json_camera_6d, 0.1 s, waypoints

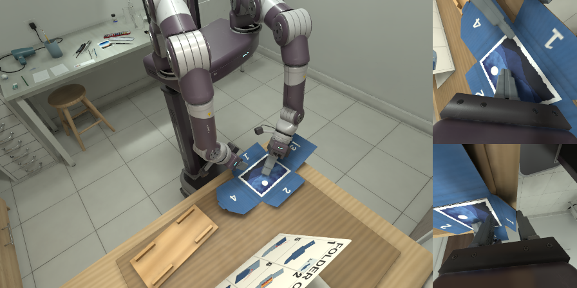R 81 66 910, 49 25 84, -66 -52 54, 48. L 182 99 903, -35 90 25, 9 -23 97, 0. Base. Camera 1558, -7 -67 -74
{"right": {"position": [0.081, 0.066, 0.910], "rotation": [-0.575, 0.813, 0.089, -0.658, -0.524, 0.541], "gripper": 0.048}, "left": {"position": [0.182, 0.099, 0.903], "rotation": [-0.932, -0.361, 0.000, 0.091, -0.234, 0.968], "gripper": 0.000}, "base": [0.000, 0.000, 0.000]}

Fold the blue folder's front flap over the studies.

{"right": {"position": [0.086, 0.066, 0.900], "rotation": [-0.574, 0.814, 0.089, -0.656, -0.523, 0.544], "gripper": 0.048}, "left": {"position": [0.182, 0.102, 0.906], "rotation": [-0.938, -0.348, 0.000, 0.088, -0.238, 0.967], "gripper": 0.000}, "base": [0.000, 0.000, 0.000]}
